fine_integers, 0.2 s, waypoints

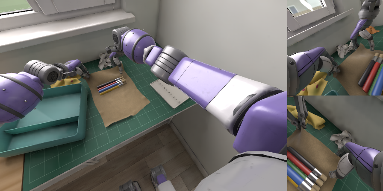R 670 -85 30, -28 1 -96, 91 31 -26, 40, tips 15 19 125, 21 74 125, 4 74 125, -13 76 122. L 659 89 68, 14 -23 -96, -93 30 -21, 0, tips 20 -42 126, 22 -54 127, 6 -41 122, -13 -47 122. Base. Head -23 56. Camera 152 -28 500, 51 -22 -83, -40 -92 0
66956,-8482,2992,-16981,-23458,2270,4024,1517,1888,12463,2130,7393,12544,402,7431,12511,-1285,7552,12154,65864,8921,6836,17959,-25228,4258,0,1968,-4236,12584,2200,-5411,12676,565,-4122,12205,-1263,-4697,12175,0,0,0,-4088,9835

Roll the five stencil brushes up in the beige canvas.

67337,-8355,2806,-17019,-23457,2261,2637,1527,2697,12465,2128,6636,12546,404,6724,12513,-1284,6788,12154,65892,8924,6856,18007,-25198,4263,0,1928,-8117,10699,1857,-2825,11465,462,-3869,12086,-1263,-4695,12177,48,0,0,-4088,9835
